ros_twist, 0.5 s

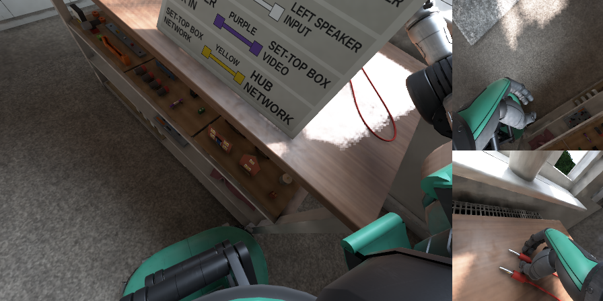R 603 -635 15, 9 -8 -99, -29 -96 5, 21, tips 16 29 124, 24 65 126, 6 66 125, -10 40 66, -21 39 60. L 466 314 78, 32 -58 -75, 26 -70 66, 22, tips 15 -28 125, 24 -65 126, 6 -65 126, -10 -40 66, -21 -39 59. Base. Head -24 43. Camera 235 -32 294, 34 -29 -89, -37 -92 16

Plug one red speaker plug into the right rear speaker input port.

right_twist: {linear: {x: 0.002, y: 0.005, z: 0.005}, angular: {x: 0.00, y: 0.00, z: 0.00}}
right_gripper: {position: 0.016}
right_thumb: {thumb_x: 0.000, thumb_y: 0.011, thumb_z: -0.001}
right_index: {index_x: -0.001, index_y: -0.008, index_z: -0.002}
right_middle: {middle_x: 0.000, middle_y: -0.003, middle_z: -0.001}
right_ring: {ring_x: 0.000, ring_y: 0.001, ring_z: -0.002}
right_little: {little_x: 0.000, little_y: 0.000, little_z: -0.002}
left_twist: {linear: {x: 0.000, y: 0.001, z: 0.000}, angular: {x: 0.00, y: 0.00, z: 0.00}}
left_gripper: {position: 0.023}
left_thumb: {thumb_x: 0.000, thumb_y: 0.000, thumb_z: 0.000}
left_index: {index_x: 0.000, index_y: 0.000, index_z: 0.000}
left_middle: {middle_x: 0.000, middle_y: 0.000, middle_z: 0.000}
left_ring: {ring_x: 0.000, ring_y: 0.000, ring_z: 0.000}
left_little: {little_x: 0.000, little_y: 0.000, little_z: 0.000}
cmd_vel: {linear: {x: 0.000, y: 0.000}, angular: {z: 0.000}}
head: {pan: 0.00, tilt: 0.00}
